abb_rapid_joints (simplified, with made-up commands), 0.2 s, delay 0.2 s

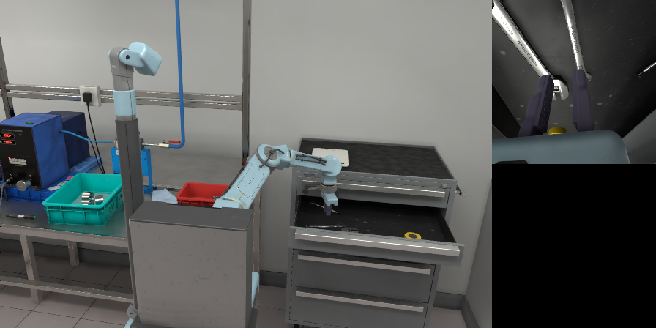R joints 7 71 -54 60 33 82 -4, 661 -323 88, 5 -1 -100, 96 26 5, 23. Torso joints 501. Base. Camera -994 -258 899, 92 15 -35, 17 -99 1
MoveAbsJ [7.3,71.4,-54.3,59.8,33.2,81.7,-4.3], v10, fine, tool0;
g_MoveTo 23.4;
Set_torso [500.8];
Set_base [0.0,0.0,0.0];

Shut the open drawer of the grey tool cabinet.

MoveAbsJ [4.5,57.7,-53.0,86.8,45.7,66.7,-19.9], v600, fine, tool0;
g_MoveTo 24.0;
Set_base [0.1,0.1,0.0];
